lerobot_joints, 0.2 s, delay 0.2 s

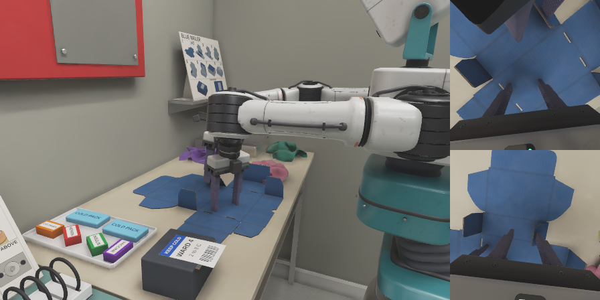R joints 89 3 -98 46 -85 76 -145, 618 -33 60, 10 8 -99, 13 -99 -7, 61. L joints 89 16 -104 81 -92 73 -137, 510 48 16, 7 -3 -100, -38 -92 0, 71. Torso joints 379. Base. Camera 75 784 429, 50 -83 -27, -85 -52 3
{"right_j1.pos": 89.2, "right_j2.pos": 3.4, "right_j3.pos": -98.1, "right_j4.pos": 45.9, "right_j5.pos": -85.2, "right_j6.pos": 76.5, "right_j7.pos": -144.8, "right_grip.pos": 47, "left_j1.pos": 89.1, "left_j2.pos": 16.3, "left_j3.pos": -103.7, "left_j4.pos": 81.2, "left_j5.pos": -91.6, "left_j6.pos": 73.0, "left_j7.pos": -136.9, "left_grip.pos": 55, "t1.pos": 378.9, "forward.pos": 0.0, "left.pos": 0.0, "turn_left.pos": 0.0}

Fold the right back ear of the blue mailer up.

{"right_j1.pos": 85.7, "right_j2.pos": 0.6, "right_j3.pos": -98.6, "right_j4.pos": 42.3, "right_j5.pos": -86.1, "right_j6.pos": 73.3, "right_j7.pos": -145.4, "right_grip.pos": 47, "left_j1.pos": 88.2, "left_j2.pos": 16.2, "left_j3.pos": -104.3, "left_j4.pos": 80.7, "left_j5.pos": -91.9, "left_j6.pos": 72.3, "left_j7.pos": -137.2, "left_grip.pos": 55, "t1.pos": 378.1, "forward.pos": 0.1, "left.pos": -0.2, "turn_left.pos": 0.0}
